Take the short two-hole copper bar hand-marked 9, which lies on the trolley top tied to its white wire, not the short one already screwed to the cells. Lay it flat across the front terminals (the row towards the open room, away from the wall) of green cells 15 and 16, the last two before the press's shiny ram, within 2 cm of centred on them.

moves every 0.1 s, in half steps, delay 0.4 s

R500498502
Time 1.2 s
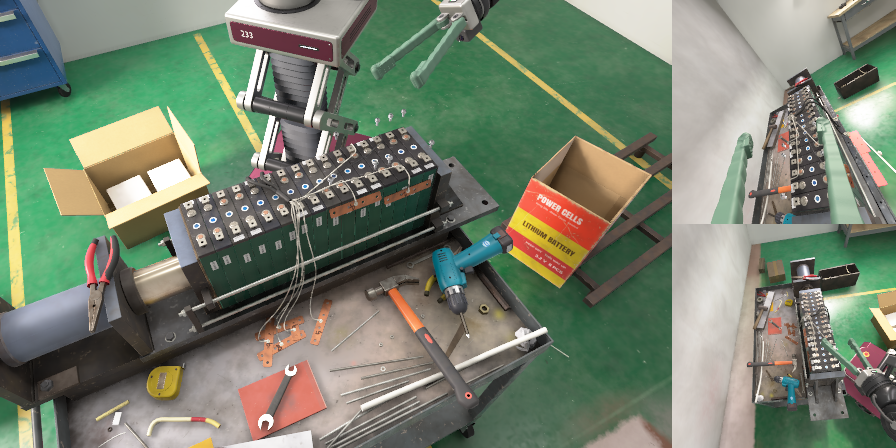C552 R522608410428535440454540579096e534518492

hold
R499502504502502498500
R493506508503504493500
R490512508502508489500
R486516509503512485500
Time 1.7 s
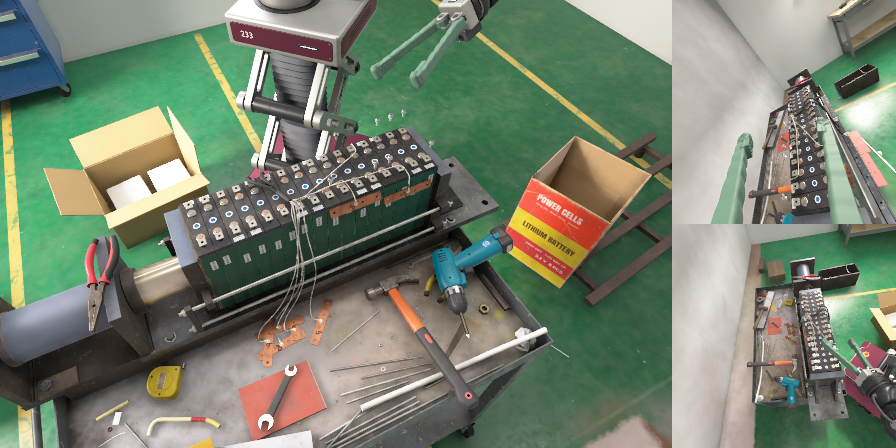C552 R522608410428535440454540579096e534518492

R484520512506514480500
R483522514507518476500
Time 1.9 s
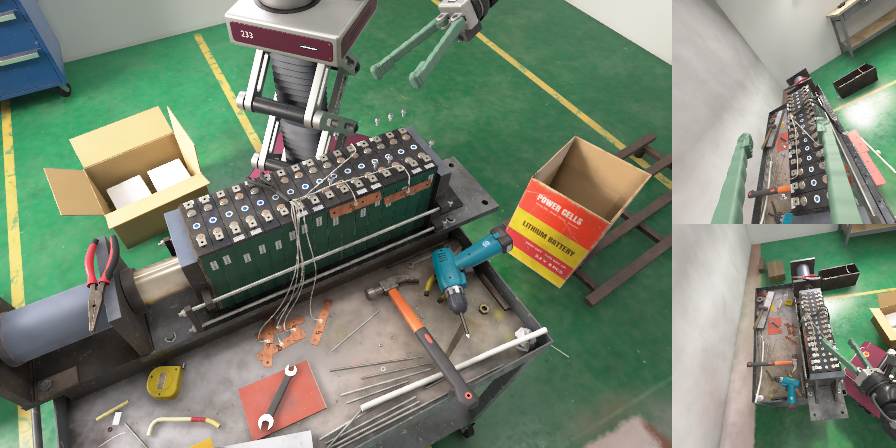C552 R522609411428537442456540580096e533518492

R485526516508520470500
R488528519507524466500
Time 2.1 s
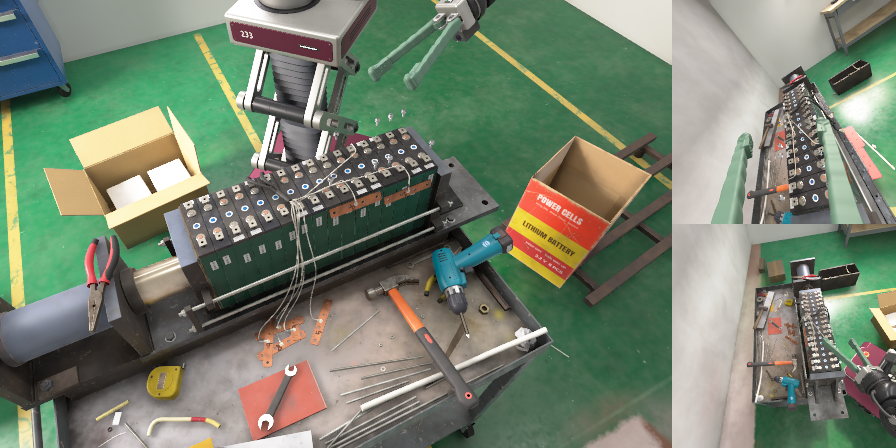C552 R520611412427541445462542582096e531517491

R490526521508526461500
R497526521507528457500
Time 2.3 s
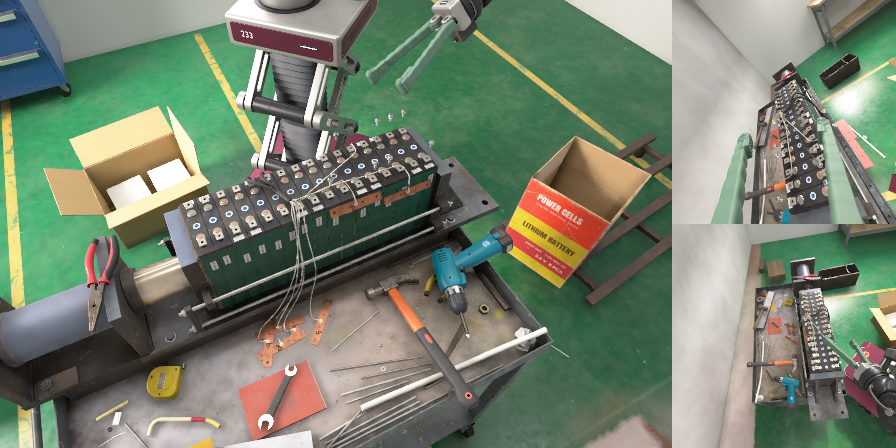C552 R518613413428549451471543586096e529516490

R504522520504532454500
R514516515503536450500e436486469
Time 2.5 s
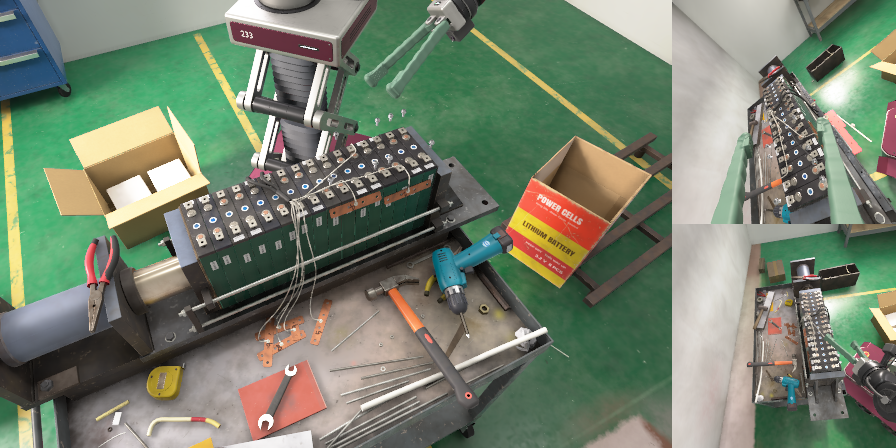C552 R517616414430556456480543588096e527515489

R523506509500538447500e430484471
R531500503498540443500e429486475
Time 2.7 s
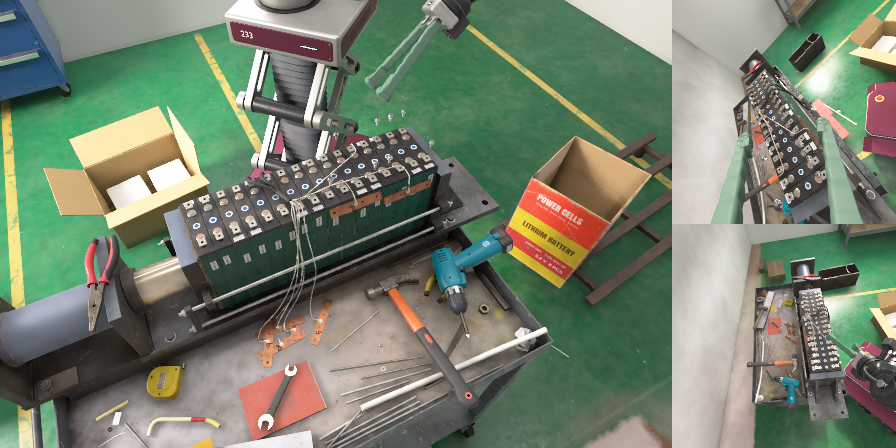C552 R516619416435567465496543590096e522512488

R545498500497544441500e436490477
R557502498499548441500e449500472
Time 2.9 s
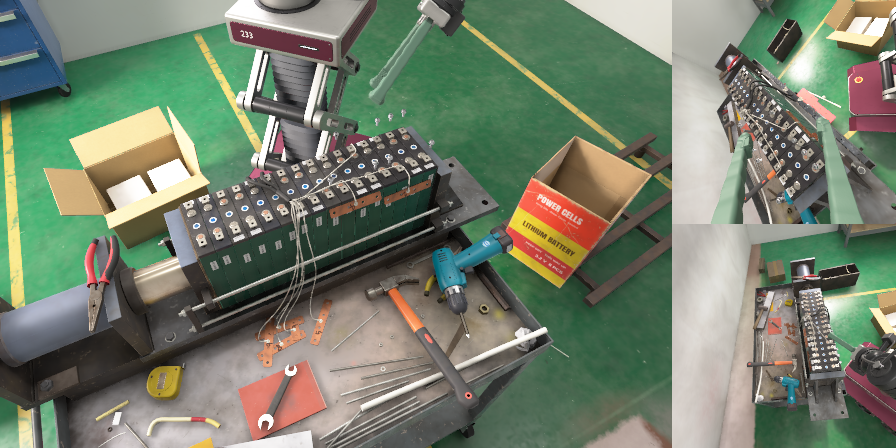C552 R516621418444578473514541590096e517510488

R566506492501552442500
R570506482502556444500
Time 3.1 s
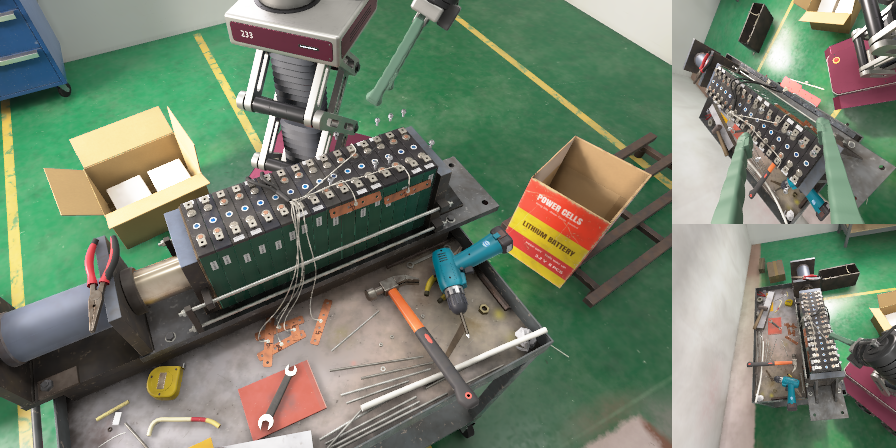C552 R520622418462590481541535585096e506505487

R571498470500560445500
R568486456500562443500
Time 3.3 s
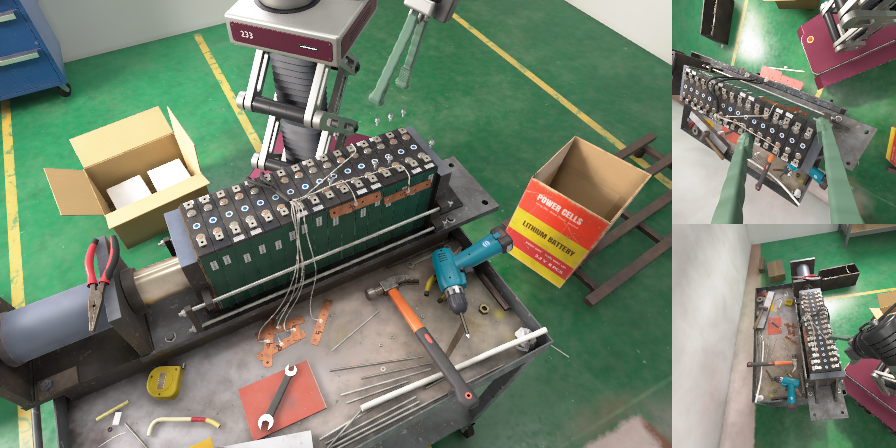C552 R526622418479597486562524575096e501504486

R561474441500566443500e460520458
R550464429500568443500e462520459
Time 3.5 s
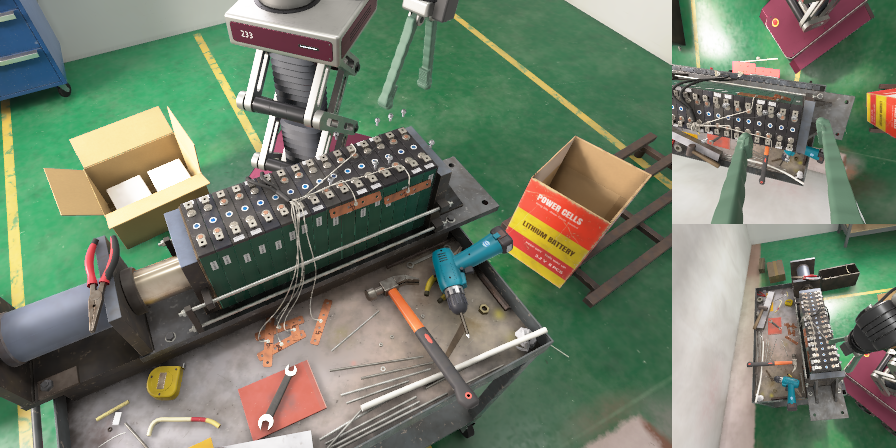C552 R531623417493599489575513564096e500504486

R542458421500570445500e459522456
R532452413500570445500e457524454
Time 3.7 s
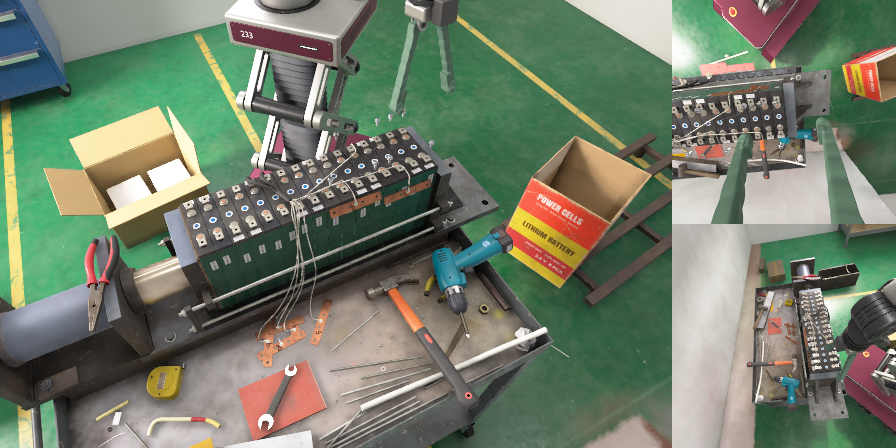C552 R539622413510599488589496545096e497504484

R518450406500570447500e457526452
R501448402502570446500e455528453
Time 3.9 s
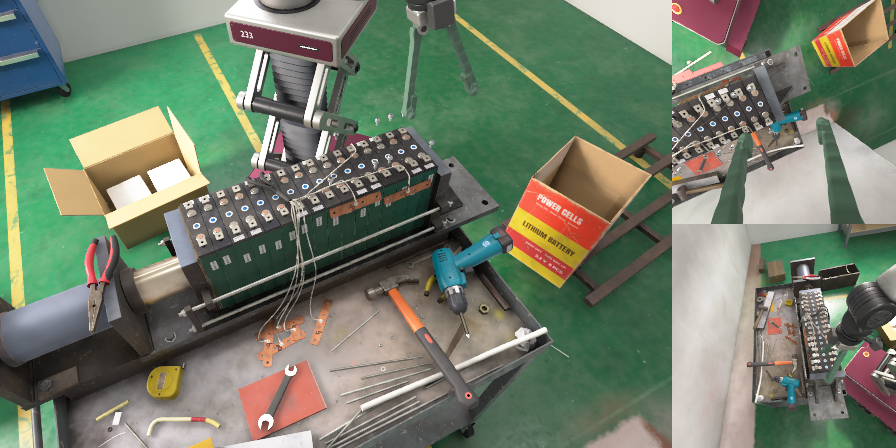C552 R546618403531593481595472516096e492505481

R480448402503570450500
R460452404506572452500
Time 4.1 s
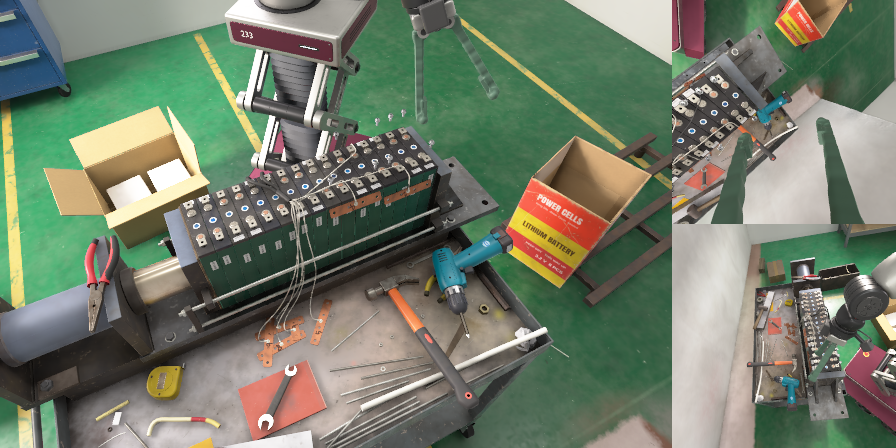C552 R549614396540588475591458497096e490505480

R445458408508572453500
R426466416508572455500e456530461
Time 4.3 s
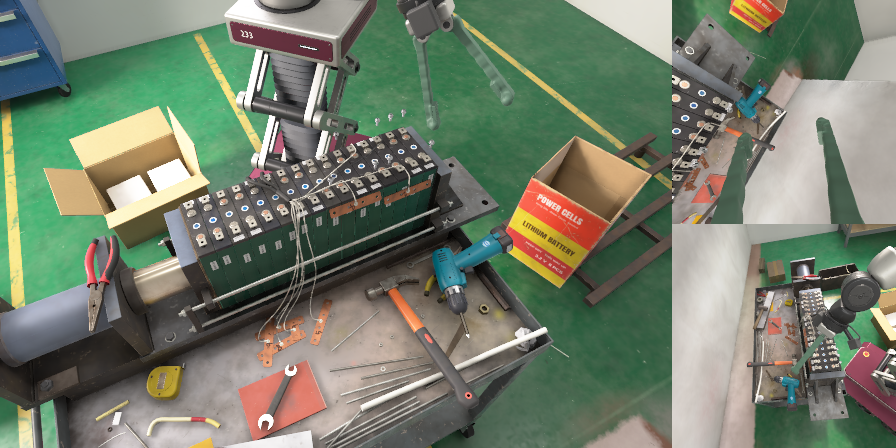C552 R550609385548580463577442474096e487506478

R412474427511572457500
R405484441513570458500
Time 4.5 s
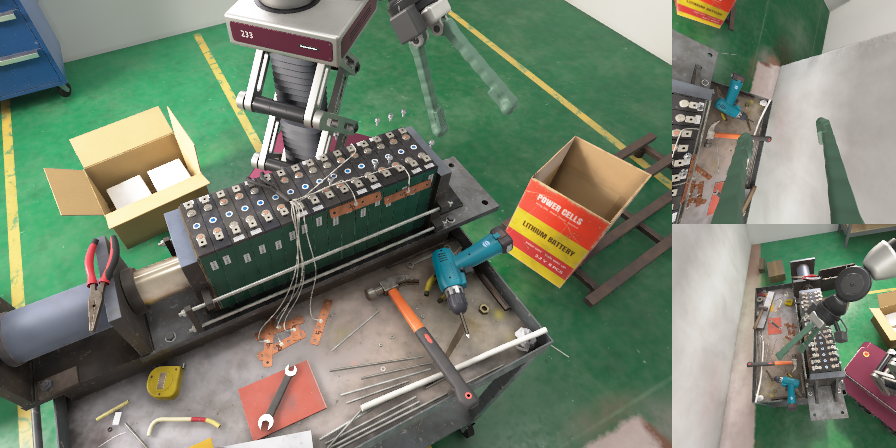C552 R546602372550569448549428451096e481507475

R399496453516570460500
R400504465516566464500e473526471
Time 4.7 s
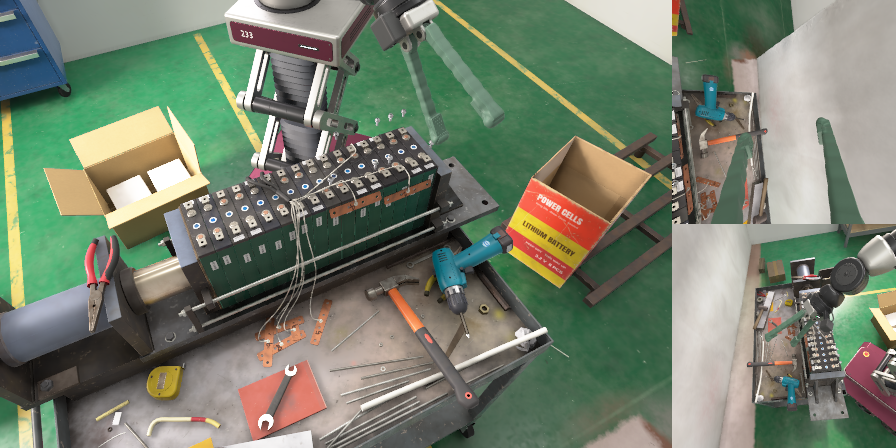C552 R540599364547565440528425441096e478508474

R405508476517562465500e469528472
R405514488517558467500e467530472
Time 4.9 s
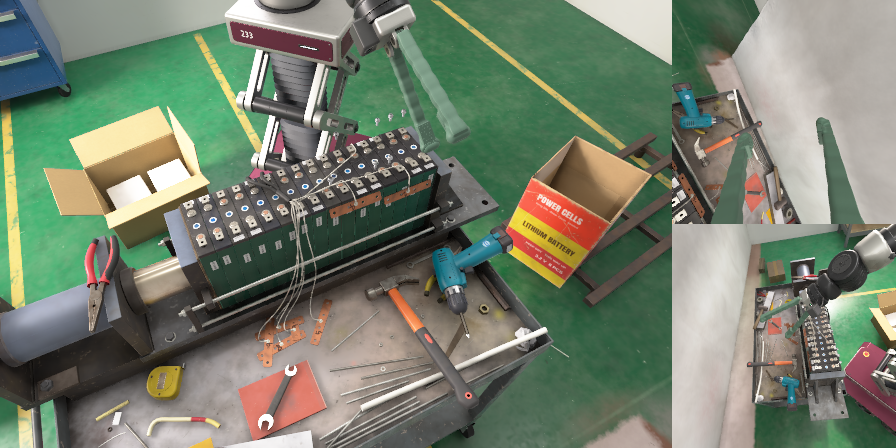C552 R530596356540561432499426433096e474509473

R414520501518556469500e463530471
R422524507518552471500
